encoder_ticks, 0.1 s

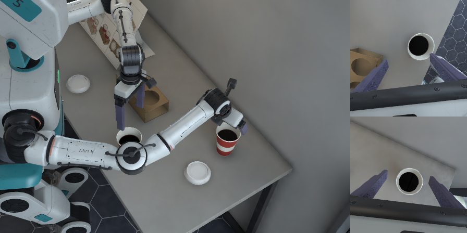R joints 86 18 -67 50 -101 75 -13, 708 -106 166, 36 34 -87, 67 -74 -1, 115. L joints 104 12 -89 100 106 -85 51, 371 -40 169, -3 -11 -99, -60 -80 10, 116. Torso joints 317. Base. Camera 298 -1041 1428, 14 61 -78, 99 -16 5
3021,2253,1287,2621,904,2902,1904,115,3226,2186,1035,3184,3249,1077,2630,116,317,0,0,2048

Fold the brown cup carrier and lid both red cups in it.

3025,2249,1283,2612,895,2895,1916,115,3234,2082,1031,3111,3242,1044,2572,116,317,0,0,2048
